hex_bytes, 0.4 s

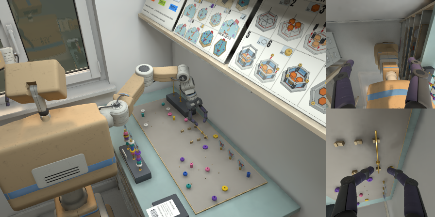R 162 917 1220, 29 93 -24, 92 -20 34, 30, tips 0 -24 146, 0 23 146. L -734 681 1149, 0 100 0, 91 0 42, 126, tips 0 75 146, 0 -74 147. Base. Camera 1001, -3 56 83, 100 5 0

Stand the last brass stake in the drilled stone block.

8037D392177B65078EC19800800800800800800804801802800800800000800800800800800800800800800
